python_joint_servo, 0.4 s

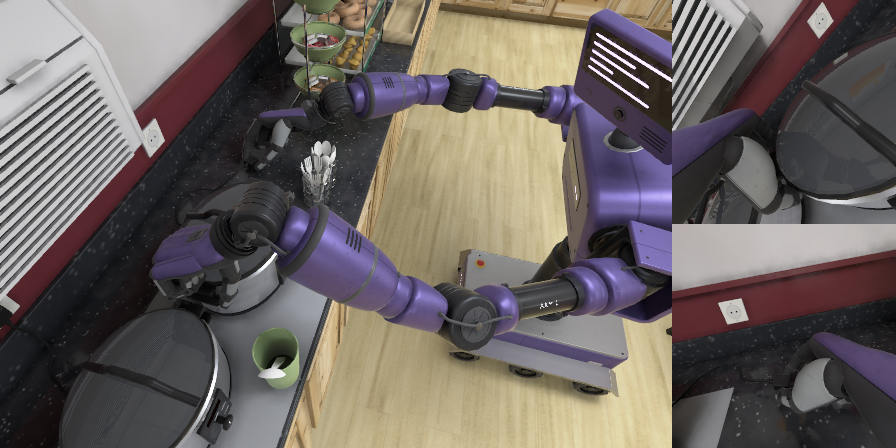R joints 113 -10 -83 32 63 -50 91, 1177 186 34, 30 63 -72, 90 -43 0, 4, tips 24 76 217, 28 134 219, 12 79 109, -18 75 98, -39 74 89. L joints 113 36 -46 43 46 -84 -9, 1067 716 133, 6 22 -97, -100 0 -6, 48, tips 27 -30 218, 26 -130 216, 11 -78 110, -17 -75 98, -39 -73 89. Torso joints 174. Camera 660 1050 925, 17 -60 -78, -96 -28 1
right.servo_j([1.975, -0.171, -1.457, 0.558, 1.092, -0.864, 1.585])
right.gripper.move(0.004)
right.move_thumb(0.024, 0.076, 0.217)
right.move_index(0.028, 0.134, 0.219)
right.move_middle(0.012, 0.079, 0.109)
right.move_ring(-0.018, 0.075, 0.098)
right.move_little(-0.039, 0.074, 0.089)
left.servo_j([1.973, 0.631, -0.802, 0.751, 0.795, -1.467, -0.151])
left.gripper.move(0.048)
left.move_thumb(0.027, -0.030, 0.218)
left.move_index(0.026, -0.130, 0.216)
left.move_middle(0.011, -0.078, 0.110)
left.move_ring(-0.017, -0.075, 0.098)
left.move_little(-0.039, -0.073, 0.089)
torso.move(0.174)

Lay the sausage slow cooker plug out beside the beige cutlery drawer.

right.servo_j([1.974, -0.162, -1.473, 0.584, 1.064, -0.857, 1.632])
right.gripper.move(0.000)
right.move_thumb(0.024, 0.083, 0.214)
right.move_index(0.029, 0.127, 0.219)
right.move_little(-0.038, 0.074, 0.089)
left.servo_j([1.971, 0.634, -0.800, 0.758, 0.797, -1.465, -0.151])
left.gripper.move(0.033)
left.move_thumb(0.027, -0.054, 0.213)
left.move_index(0.029, -0.109, 0.212)
left.move_ring(-0.018, -0.076, 0.097)
left.move_little(-0.037, -0.072, 0.090)
